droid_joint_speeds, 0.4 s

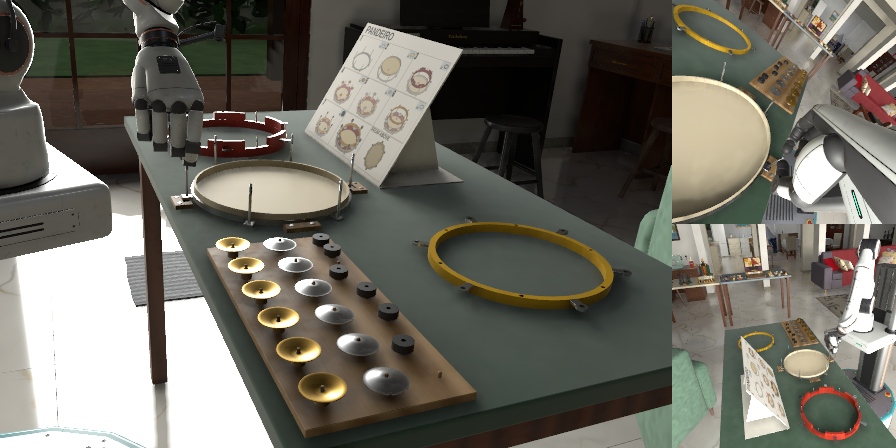R joints -29 11 133 -49 79 131, 375 52 70, 0 0 -100, -30 -95 0, 4, tips 25 48 153, 26 84 155, 9 62 103, -14 57 92, -30 56 83. Torso joints 489. Base. Camera -146 -936 426, 61 69 -38, 76 -64 6

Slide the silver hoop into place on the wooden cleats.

[0.00, 0.13, 0.01, 0.02, -0.15, 0.12, 0.96, -0.001, 0.002, 0.003, 0.001, 0.003, 0.003, 0.002, 0.000, 0.001, 0.000, 0.002, 0.001, -0.001, 0.001, 0.001, 0.000, 0.000, 0.000, 0.000]
